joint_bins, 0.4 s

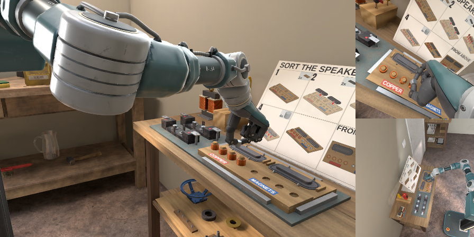R joints 28 72 -40 106 61 -54 33, 507 -317 71, -10 13 -99, 99 1 -10, 4, tips 18 33 106, 19 59 108, 6 45 63, -10 43 56, -22 42 51. Torso joints 727. Base. Camera 58 -802 334, 46 84 -28, 88 -48 0

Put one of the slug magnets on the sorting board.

117 134 128 97 158 154 87 0 128 130 126 128 126 127 128 128 128 128 128 128 128 128 128 128 128 128 128
